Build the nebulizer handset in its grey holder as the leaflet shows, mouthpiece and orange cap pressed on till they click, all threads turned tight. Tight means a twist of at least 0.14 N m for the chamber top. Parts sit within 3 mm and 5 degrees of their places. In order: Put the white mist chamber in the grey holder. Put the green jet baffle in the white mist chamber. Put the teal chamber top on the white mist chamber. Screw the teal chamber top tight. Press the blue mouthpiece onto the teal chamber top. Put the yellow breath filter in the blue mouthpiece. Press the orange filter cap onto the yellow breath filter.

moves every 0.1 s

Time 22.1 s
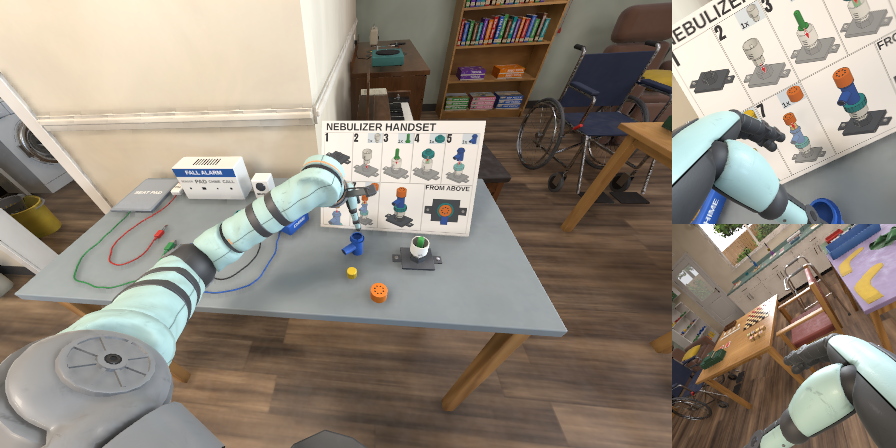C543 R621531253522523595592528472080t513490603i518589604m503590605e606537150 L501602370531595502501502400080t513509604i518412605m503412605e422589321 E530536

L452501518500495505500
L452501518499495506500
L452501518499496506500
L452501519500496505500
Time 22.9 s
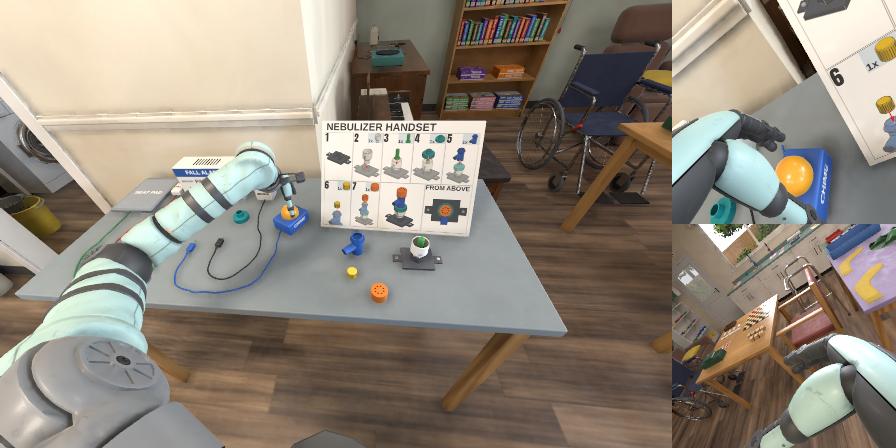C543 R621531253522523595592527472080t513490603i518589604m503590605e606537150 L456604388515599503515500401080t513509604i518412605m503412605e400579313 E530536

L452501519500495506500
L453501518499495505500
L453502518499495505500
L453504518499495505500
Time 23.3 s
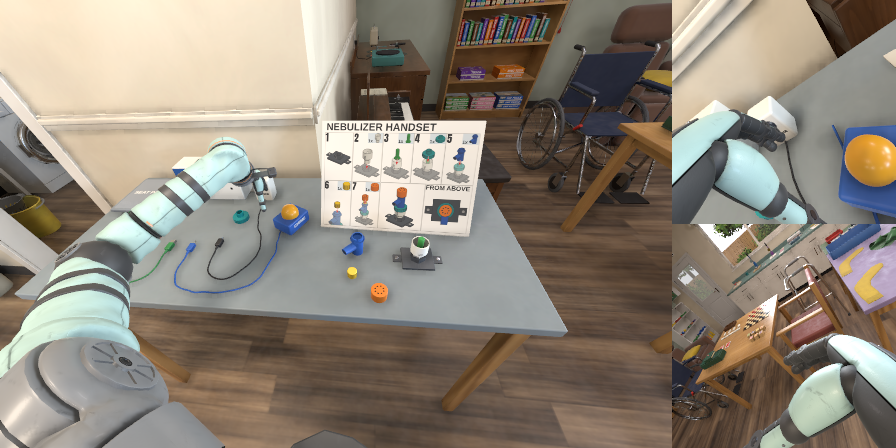C543 R621531253522523595592527472080t513490603i518589604m503590605e606537150 L434606396507600502522500402080t513509604i518412605m503412605e396575311 E530536

L454506518499496505500
L454509517499496505500
L458515516500496504500
L463520514500497504500
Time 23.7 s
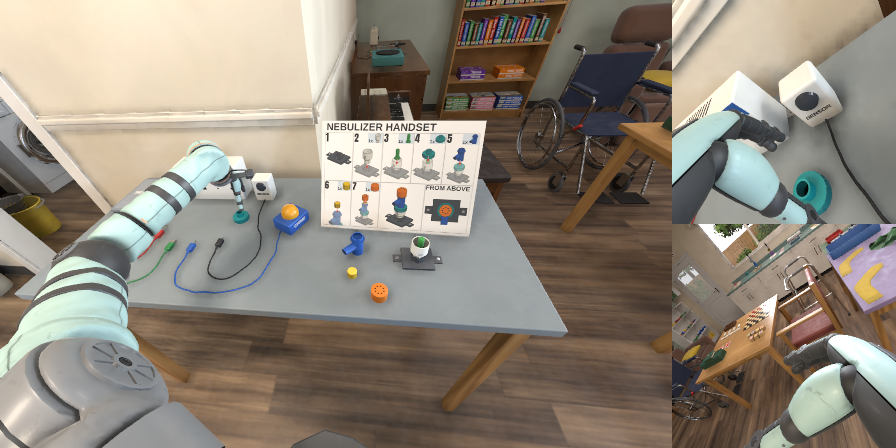C543 R621531253522523595592527472080t513490603i518589604m503590605e606537150 L415612403502600500527499404080t513509604i518412605m503412605e395575311 E530536

L476522509
L489519504
L497511501
L500502499
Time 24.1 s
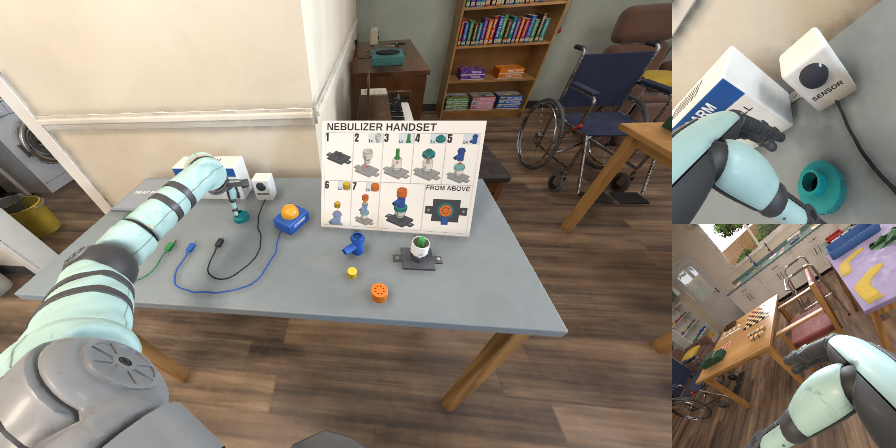C543 R621531253522523595592527472080t513490603i518589604m503590605e606537150 L409619405500600500528500404080t513509604i518412605m503412605e397577311 E530536

hold
hold
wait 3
L501498499
hold
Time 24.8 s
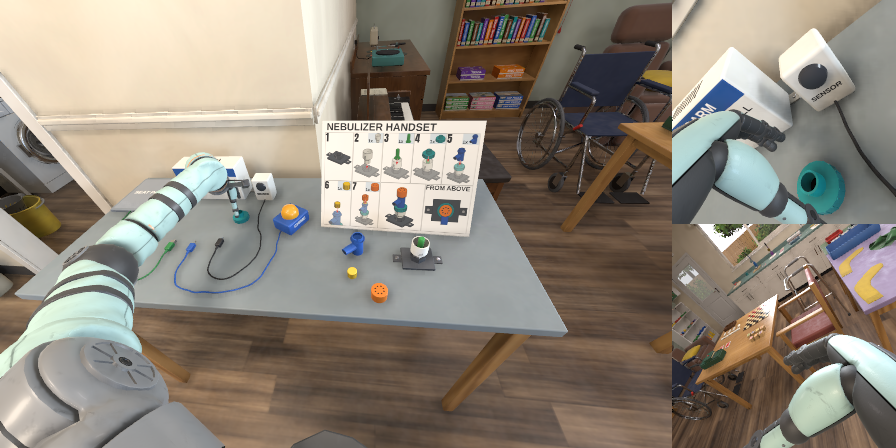C543 R621531253522523595592527472080t513490603i518589604m503590605e606537150 L410619405500600500528500404080t513509604i518412605m503412605e397577311 E530536

hold
hold
L500507499t500494501i499507501m500505500
L500516499t500488501i499512501m500511500
L500519499i500512500m500512500
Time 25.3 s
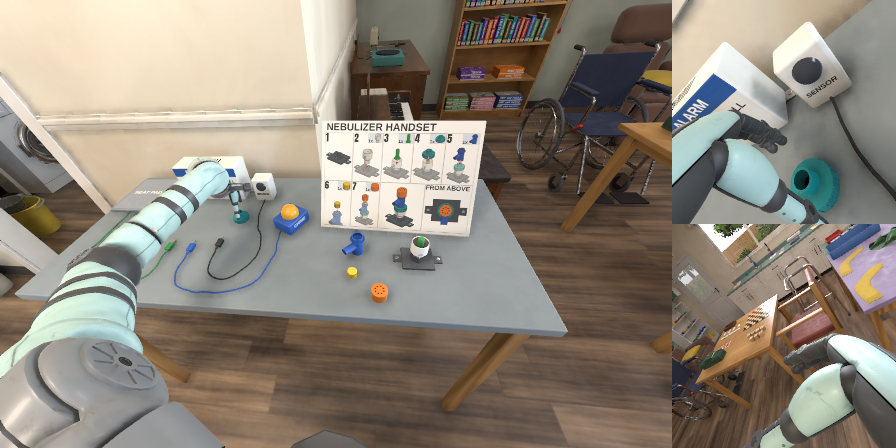C543 R621531253522523595592527472080t513490603i518589604m503590605e606537150 L410623405500600500528500404073t513504605i518420606m503418605e398579311 E530536

L500517499t500491500i500510500m500512500
L500513498t500493499i500510500m500512500
L500507498t500491500i500511500m500512500
L500502499t500491500i500510500m500510500
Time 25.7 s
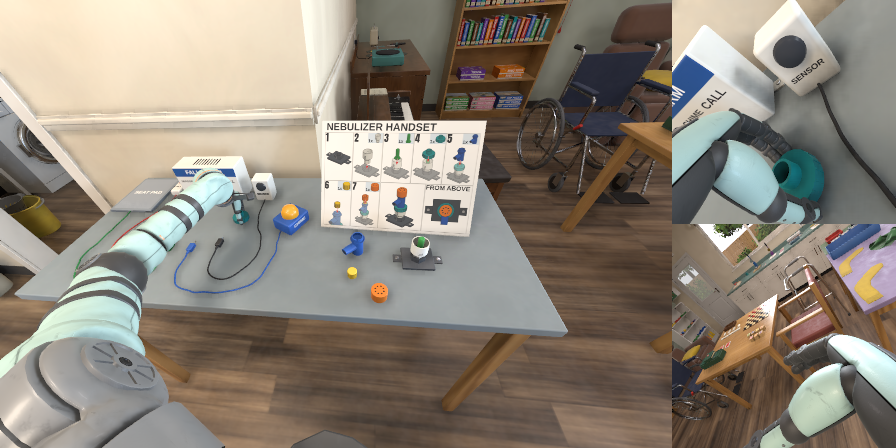C543 R621531253522523595592527472080t513490603i518589604m503590605e606537150 L410629405500600500528500404047t513493605i518433606m503433606e399582310 E530536

Lt499500500i500502500m500502500
L500499499t500495499i500503499
Lt501486498i500507498m501503498
Lt501480497i500511497m501506498
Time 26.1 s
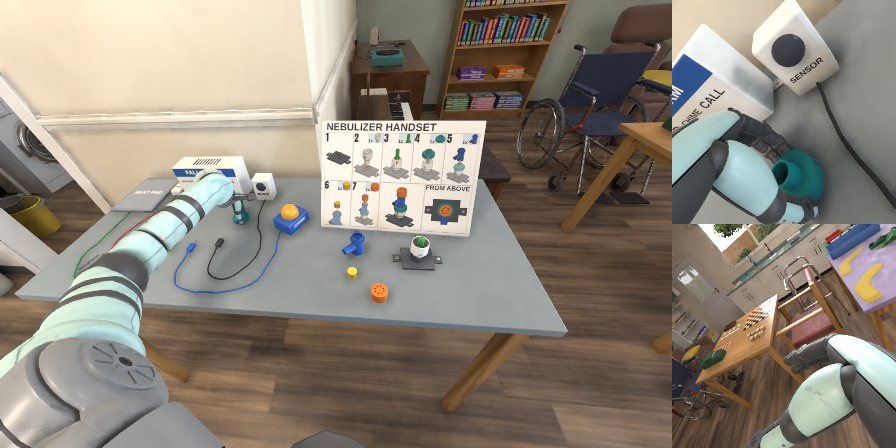C543 R621531253522523595592527472080t513490603i518589604m503590605e606537150 L410630405500600500528500404044t513492604i518435605m503434605e399582311 E530536

Lt501482498
Lt501480497i499514497m500509498
Li499514498
hold
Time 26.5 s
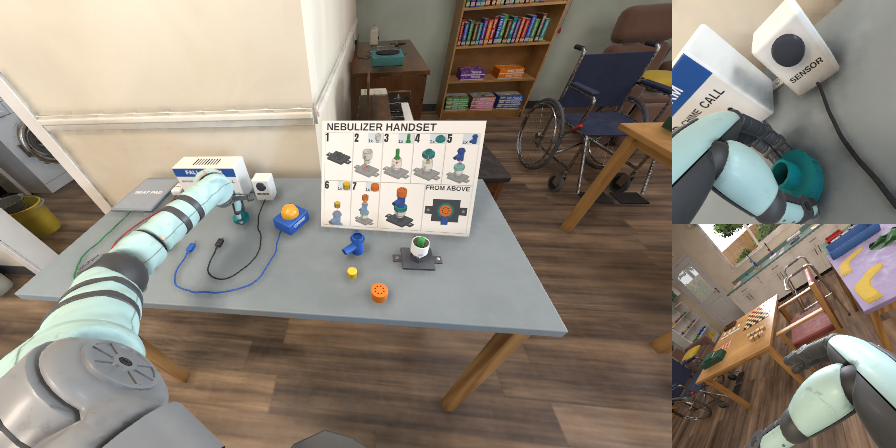C543 R621531253522523595592527472080t513490603i518589604m503590605e606537150 L410630405500600500528500404043t513491604i518436605m503435605e399582310 E530536

hold
L500489499
L502478498
L509468495
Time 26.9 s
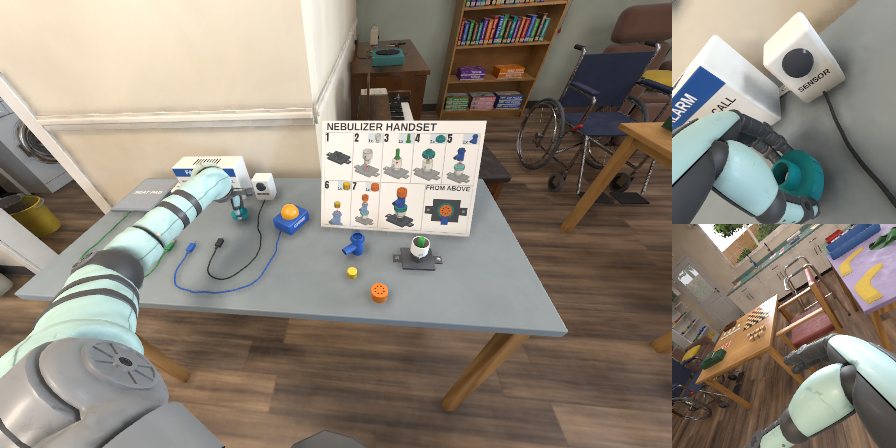C543 R621531253522523595592527472080t513490603i518589604m503590605e606537150 L411624405500600500528500404043t513491604i518436605m503435605e398580310 E530536

L519461492
L530463488500499500500
L540470484
L545477482
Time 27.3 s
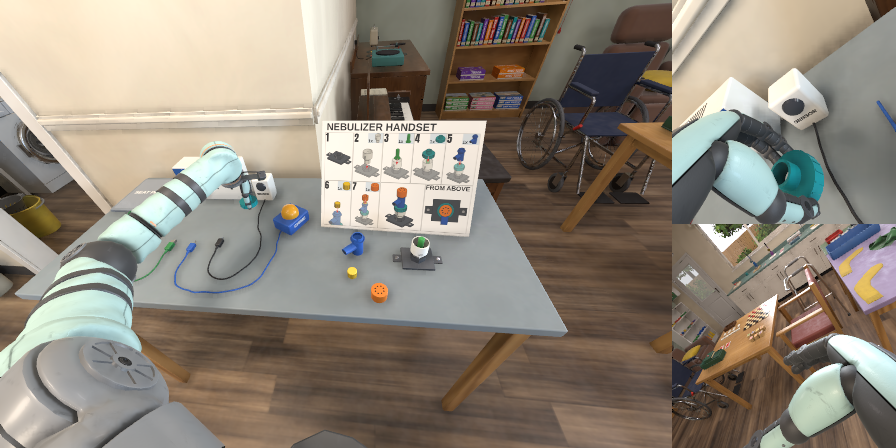C543 R621531253522523595592527472080t513490603i518589604m503590605e606537150 L423611401500600500529500404043t513491604i518436605m503435605e397576312 E530536

L548483481499499500500
L550489480
L550493480500499500500
L550495480500499499500
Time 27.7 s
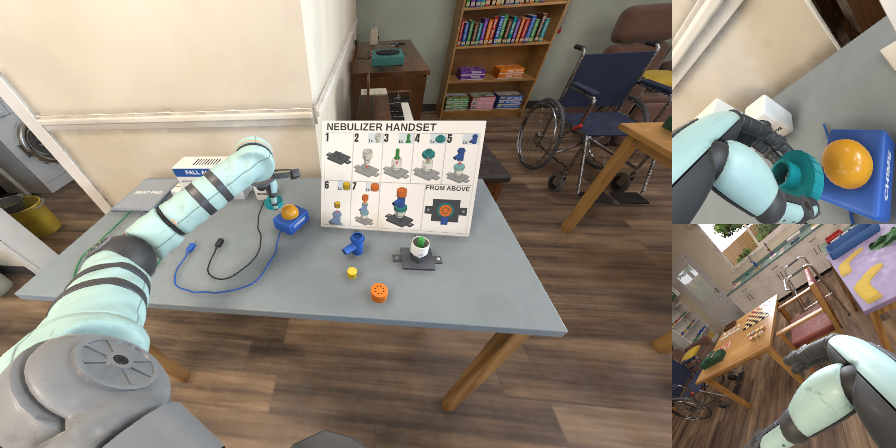C543 R621531253522523595592527472080t513490603i518589604m503590605e606537150 L447606391499600500531501405043t513491604i518436605m503435605e402577316 E530536

L550496480
L551496481499499500500
L551496481
L550496480500499500500
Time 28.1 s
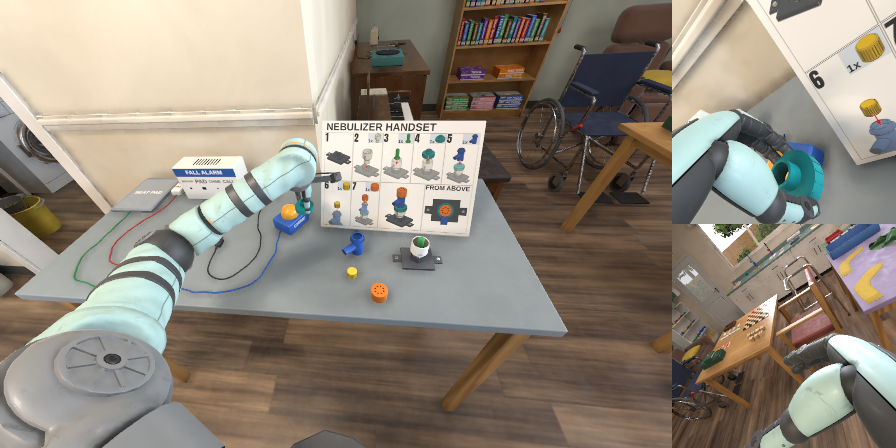C543 R621531253522523595592527472080t513490603i518589604m503590605e606537150 L470605383499600500532500405043t513491604i518436605m503435605e415581322 E530536

L549497480
L549497480500499499500
L549496480
L549496481499499499500e545504506
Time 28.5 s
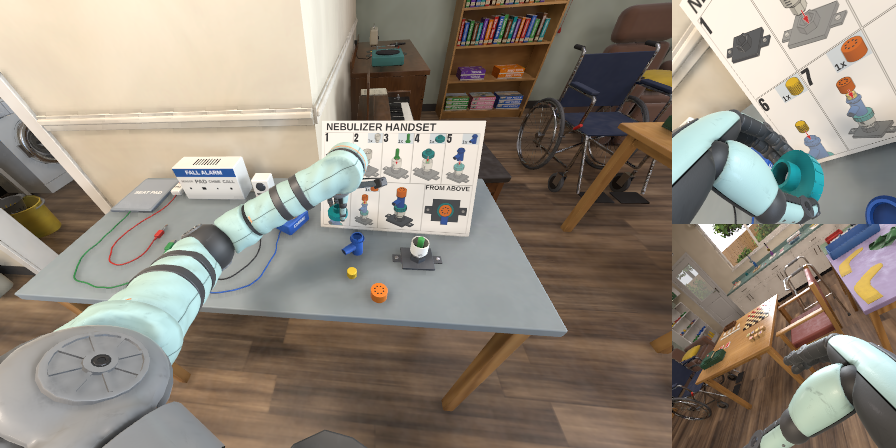C543 R621531253522523595592528472080t513490603i518589604m503590605e606537150 L490604376500600500533500406043t513491604i518436605m503435605e431583327 E530536

L549497481e545501505
L550497480500499500500e540487508
L550497480e537474510
L549497480500499499500e538469508
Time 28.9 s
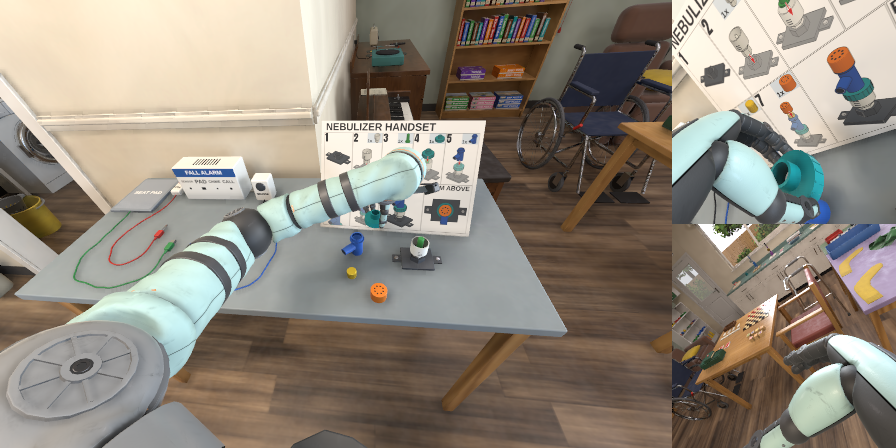C543 R621531253522523595592528472080t513490603i518589604m503590605e605537150 L515603367499600500535500406043t513491604i518436605m503435605e450578330 E530536

L548498480e540471504
L546501481e543482497
L543503483e543495491
L532507487500499499500
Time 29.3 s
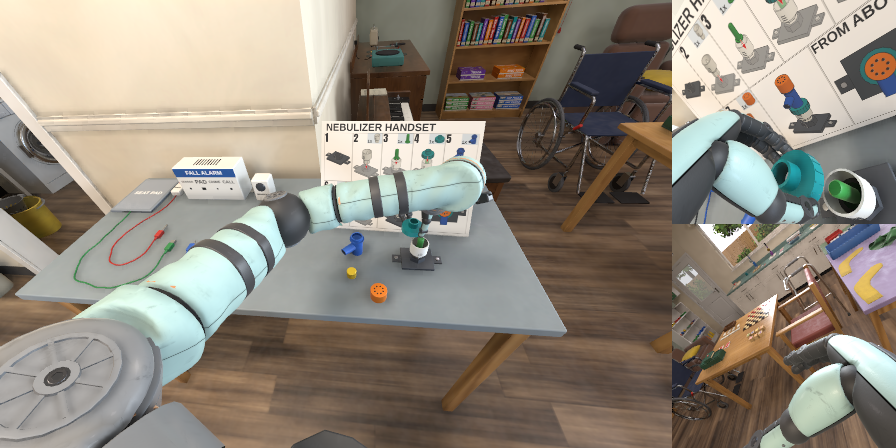C543 R621531252522523595592528472080t513490603i518589604m503590605e605537150 L536605360499600500536500407043t513491604i518436605m503435605e468569330 E530536

L520510491
L509505495
hold
Lt502480497
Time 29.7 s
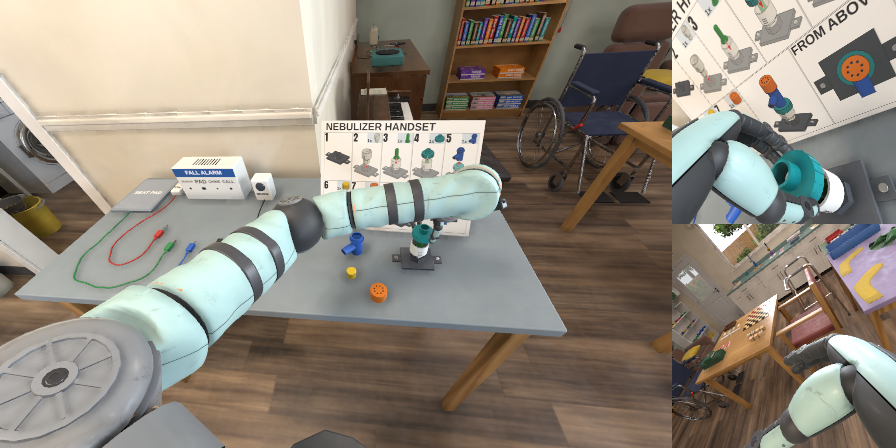C543 R621531252522523595592528472080t513490603i518589604m503590605e605537150 L540607358500600500536500407043t513491604i518436605m503435605e474570327 E530536

hold
hold
hold
L497499500
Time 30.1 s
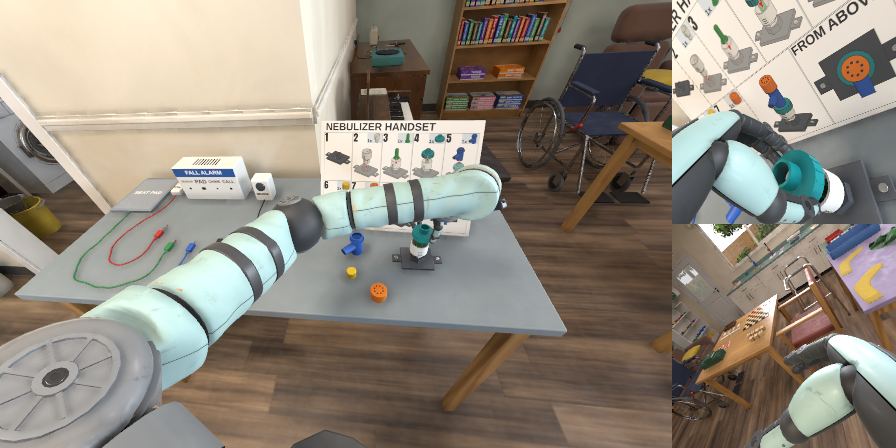C543 R621531252522523595592528472080t513490603i518589604m503590605e605537150 L540607358500600500536500407043t514491604i518436605m503436605e474570327 E530536

hold
hold
hold
hold
L498500500
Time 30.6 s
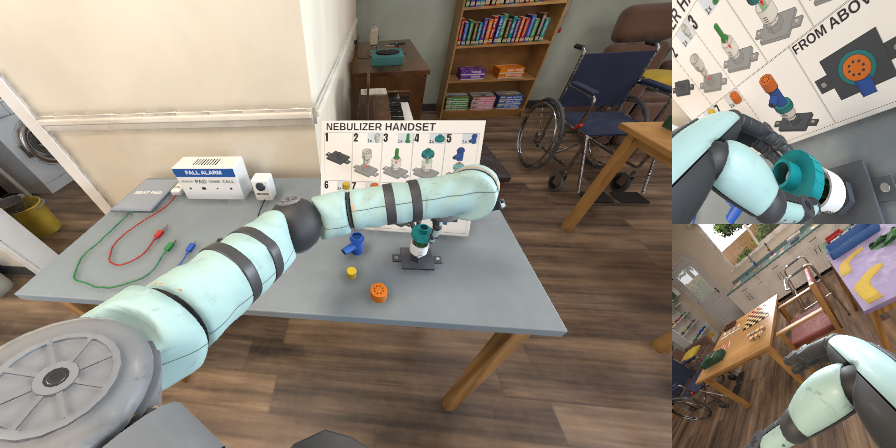C543 R621531252522523595592528472080t513490603i518589604m503590605e605537150 L539607358500600500536500407043t514491604i518436605m503436605e473570327 E530536

L497503500501500499500
L497507499
L498509499
L499509499
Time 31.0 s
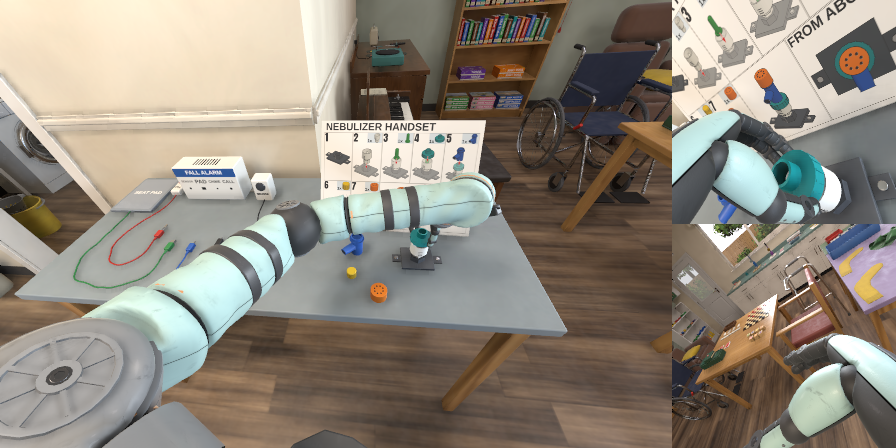C543 R621531252522523595592528472080t513490603i518589604m503590605e605537150 L539611358501600500536500407043t514491604i518436605m503436605e473572327 E530536

L499508500
L499506500
L499504499
L498502499
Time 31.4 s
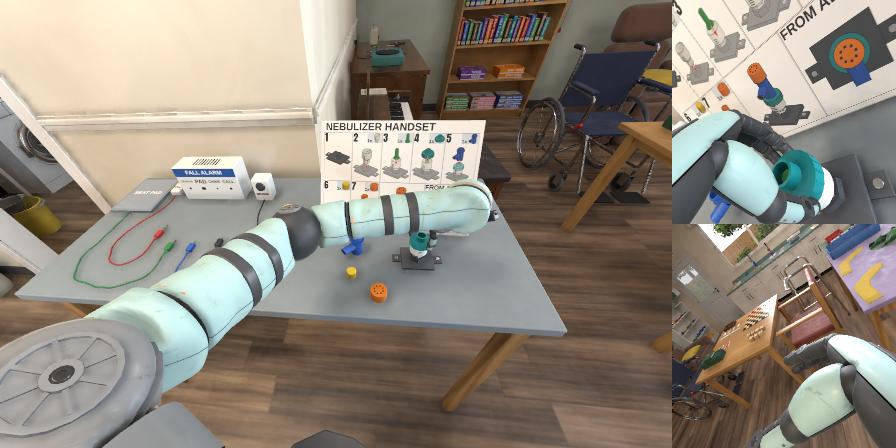C543 R621531252522523595592528472080t513490603i518589604m503590605e605537150 L539614358501600501536500407043t514491604i518436605m503436605e473574326 E530536

hold
hold
L499499499500510500500
L499499499500521500500
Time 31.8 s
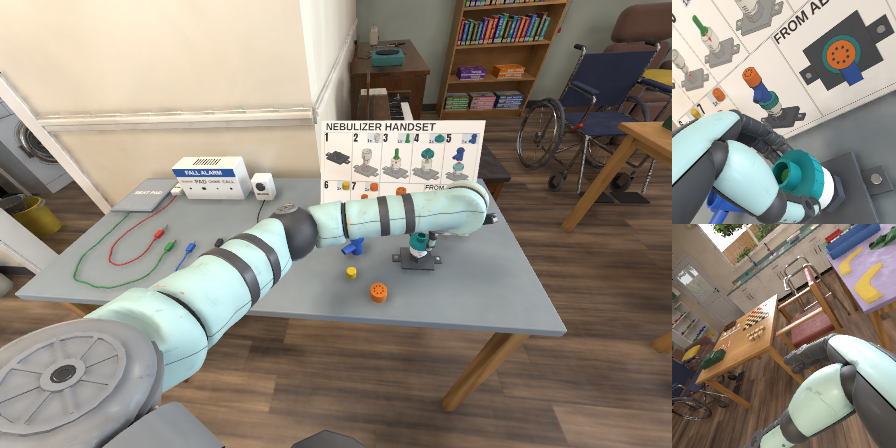C543 R621531253522523595592528472080t513490603i518589604m503590605e605537150 L539614358501600500530500405043t514491604i518436605m503436605e471575327 E530536

L499499499500532500500
L499499499500541500500t499479497m501507499
L499499499500545499500
L499499499499546499500
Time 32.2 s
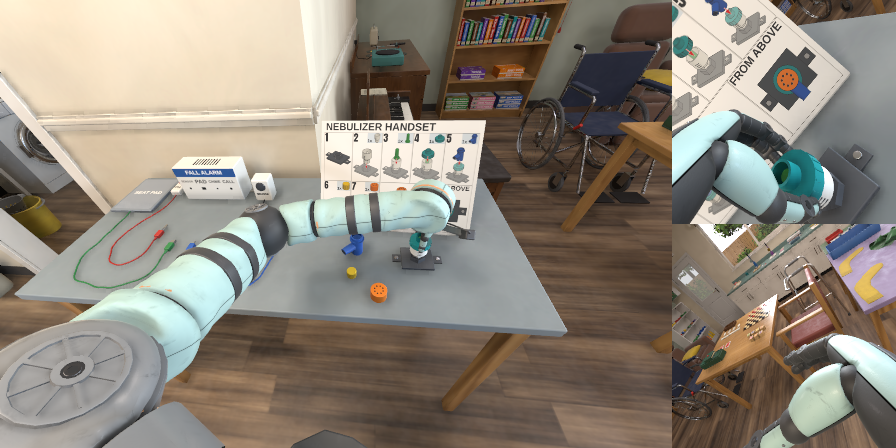C543 R621531252522523595592528472080t513490603i518589604m503590605e605537150 L540614358501600500474500403043t514491604i518436605m503435605e458576330 E530536

L499499499500546500500
L499500499500546500500
L498500498499546499500
L498499499499546499500
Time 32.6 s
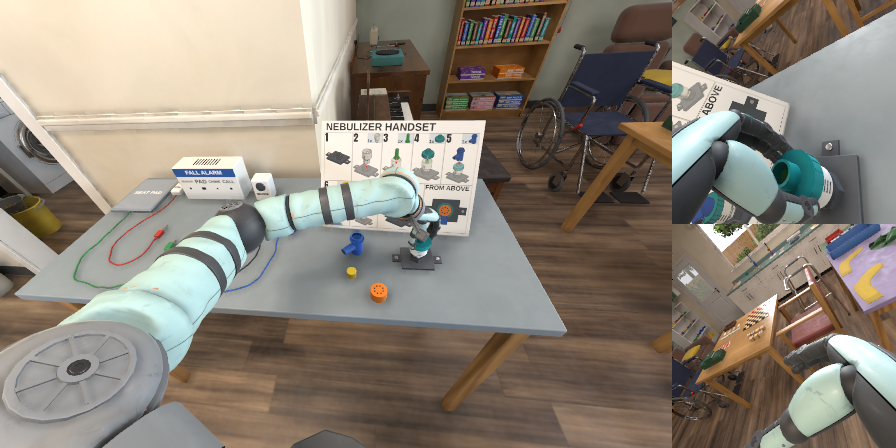C543 R621531252522523595592528472080t513490603i518589604m503590605e605537150 L540614357500600499413500451043t513491604i518436605m503435605e447575331 E530536

L498499499500545500500
L498499499500545500500
L498499499499546500500
L498500499499544500500
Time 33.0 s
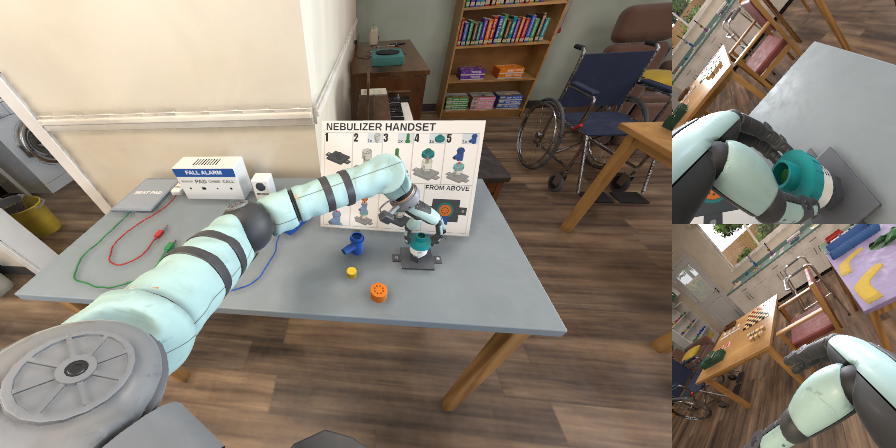C543 R621531252522523595592528472080t513490603i518589604m503590605e606537150 L539614357499600499400499510043t513491605i518436605m503435605e451575331 E530536

L498500499499536499500
L498499500500526499500
L498499500500514500500
hold
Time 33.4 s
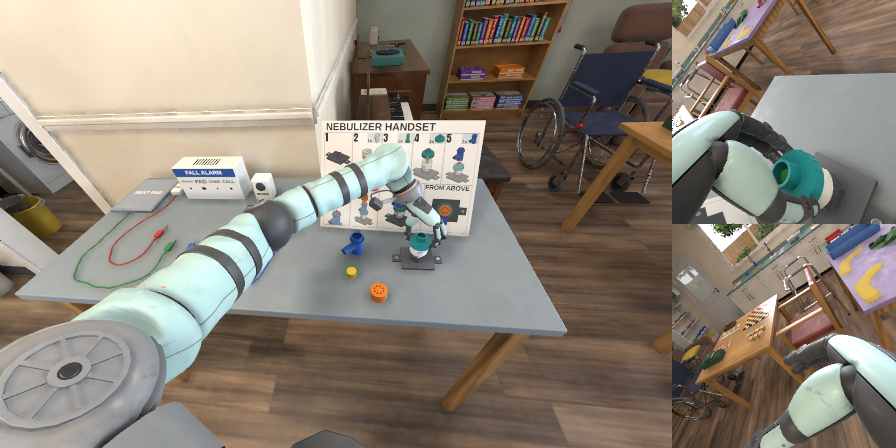C543 R621531252522523595592528472080t513490603i518589604m503590605e605537150 L539615357500600499412501548043t513491605i518436605m503435605e460573330 E530536

hold
Lt500485498i499510498m501506498
L498498500t500495500i499504500m500502500
Lt500501500i500499500m500499500
L498499500t500501500i500499500m500499500
Lt500502500i500498500m500498500
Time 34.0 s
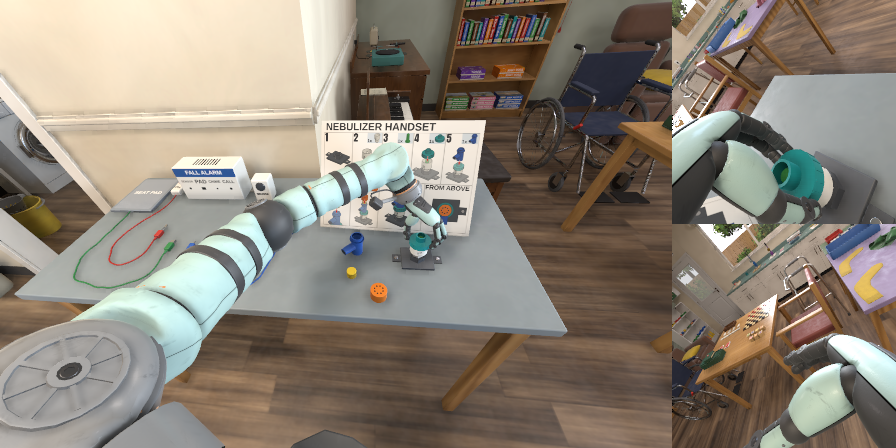C543 R621531252522523595592528472080t513490603i518589604m503590605e605537150 L539614357500600499412501548047t514493605i518434606m503433605e460573330 E530536

L499499499500498500500t500502500i500498500m500498500
L499499499500490500500t500505500i500493500m500493500
L499499500500480500500t500506500i500490500m500490500
L499499500500469500500t499504500m500492500
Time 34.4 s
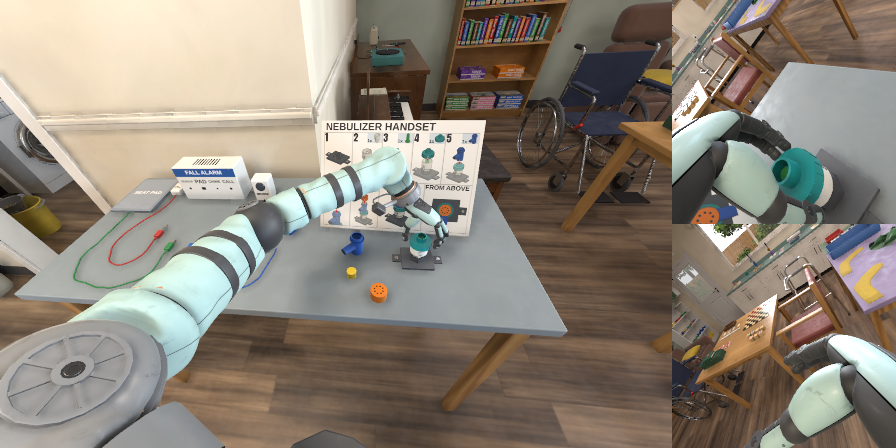C543 R621531252522523595592528472080t513490603i518589604m503590605e605537150 L539615357500600499406500534057t513497605i518427606m503427606e456574331 E530536

L499499499500460500500t499501500
L499498499500456500500m500499500
L499498500500455500500
L500499500500454500500
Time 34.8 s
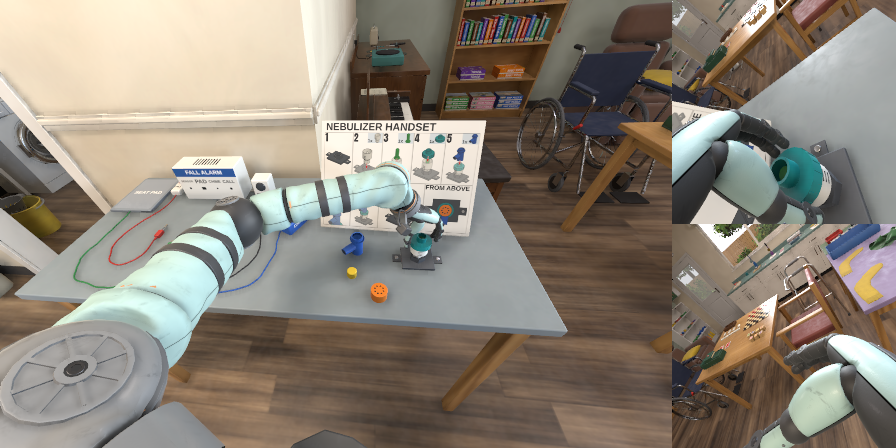C543 R621531252522523595592528472080t513490603i518589604m503590605e606537150 L540615357500600499405499470062t513498605i518423606m503423606e447572332 E530536

L500499500500454500500
L500498501500455500500
L499499501501455500500e523504497
L499499500501454500500
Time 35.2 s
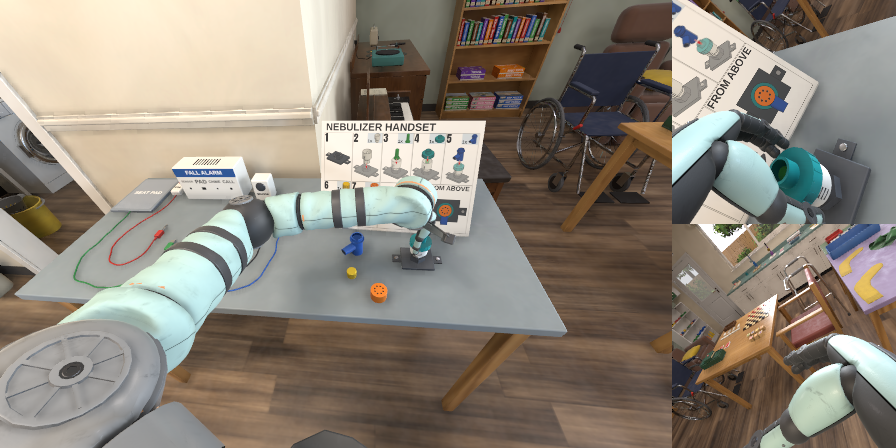C543 R621531253522523595592528472080t513490603i518589604m503590605e606537150 L540615357501600499454499411062t513498605i518423606m503423606e452572332 E530536

L499498500500454500500
L498499500500454501500
L498499500501455502500
L498499499501464501500
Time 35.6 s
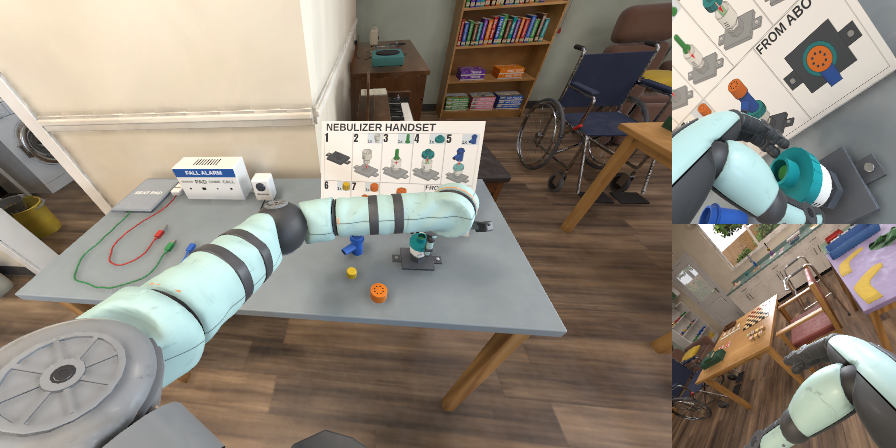C543 R621531253522523595592528472080t513490603i518589604m503590605e605537150 L539615358501600500519500402062t513498605i518423606m503423606e467573329 E530536

L498498499500475501500
L498498499500486501500
hold
hold
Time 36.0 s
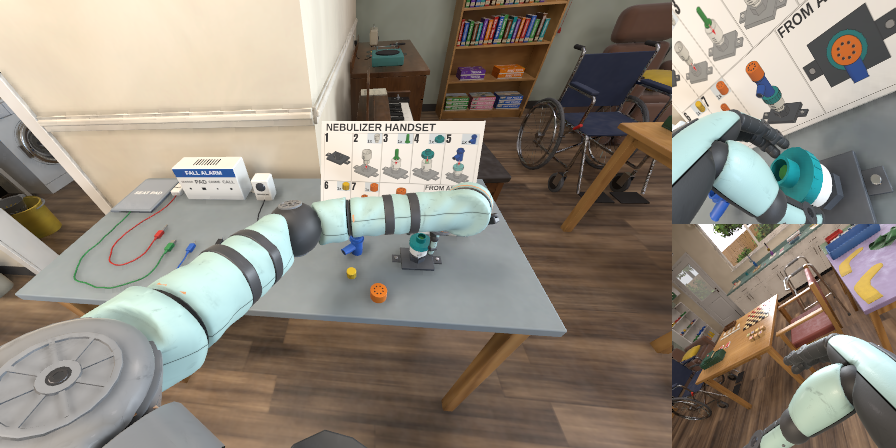C543 R621531253522523595592528472080t513490603i518589604m503590605e605537150 L539615358500600501536501407062t513498605i518423606m503423606e473572327 E530536

hold
Lt500498500i500501500m500503500
Lt500492500i500507500m500508500
Lt500488500i500511500m500512500
Lt500489500i500510500m500512500
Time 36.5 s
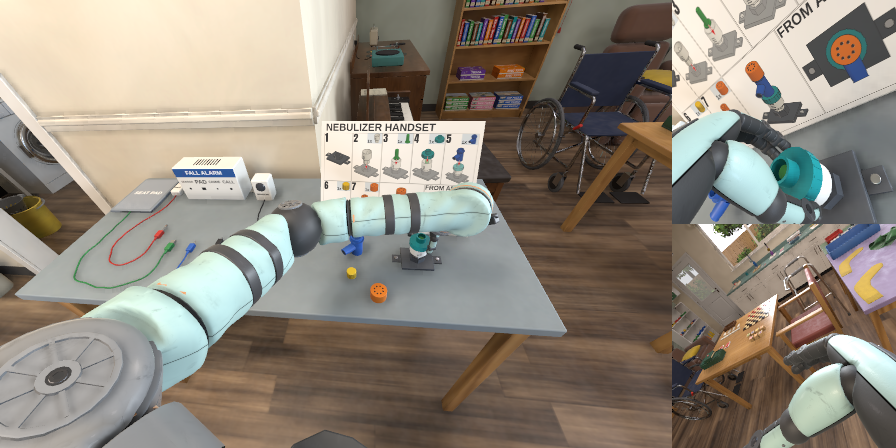C543 R621531253522523595592528472080t513490603i518589604m503590605e605537150 L539615358500600500536501407049t513492605i518429606m503430606e473572327 E530536

Lt500490500i500510500m500506500
Lt500497499i499502499m500501499
Lt501487498i499507499m500504498
Lt501477496i499513498m500507498
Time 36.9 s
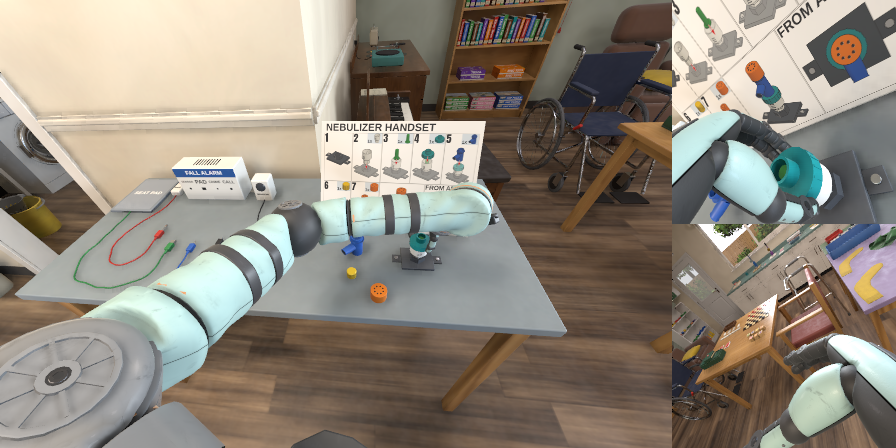C543 R621531253522523595592528472080t513490603i518589604m503590605e605537150 L539615358500600500536501407045t513491605i518433605m503433606e473572327 E530536

L499499500500502500500t501475495i500515497m501508498
L499499500500510500500t501474495i500517497m501510498
L498498499500519500500m501511498
L498498499499531499500
